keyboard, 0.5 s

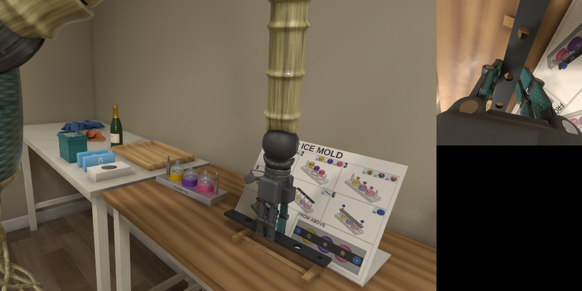R 160 381 651, 0 100 1, 71 -1 71, 38. Base. Camera 451, 1 25 97, 100 -6 0

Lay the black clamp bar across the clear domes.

> a57 r38 w84 x10
